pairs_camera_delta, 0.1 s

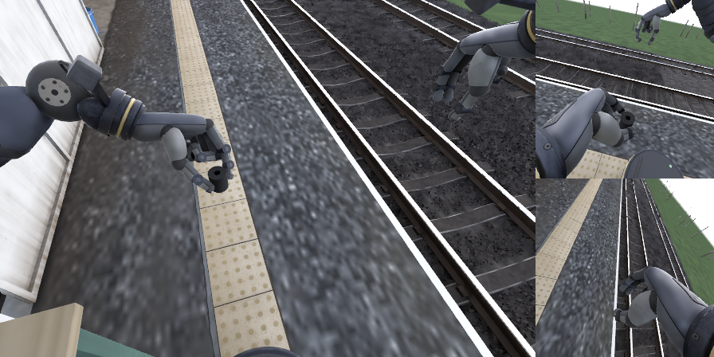R 291 -120 413, 0 64 77, 8 -76 64, 36, tips 15 21 125, 23 72 125, 6 73 125, -10 40 66, -21 39 59. L -78 -1 404, 49 84 21, -72 53 -45, 12, tips 15 -28 124, 15 -64 125, 7 -45 62, -10 -43 56, -22 -42 51. Base. Head 0 50. Camera 1378, 1 -65 -76

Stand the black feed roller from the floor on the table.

R: position x=+6 y=-1 z=+6 rotation rx=-0.2 ry=-0.1 rz=+0.3 grip=+1 thumb thumb_x=+0 thumb_y=-1 thumb_z=+0 middle middle_x=+0 middle_y=+0 middle_z=+0 ring ring_x=+0 ring_y=+0 ring_z=+0 little little_x=+0 little_y=+0 little_z=+0 | L: position x=+6 y=-2 z=+4 rotation rx=-0.2 ry=-0.2 rz=+0.2 grip=-12 thumb thumb_x=+2 thumb_y=-20 thumb_z=-7 index index_x=+3 index_y=+19 index_z=-7 middle middle_x=+0 middle_y=+0 middle_z=+0 ring ring_x=+0 ring_y=+0 ring_z=+0 little little_x=+0 little_y=+0 little_z=+0 | base forward=-29 left=+0 turn_left=+1.9
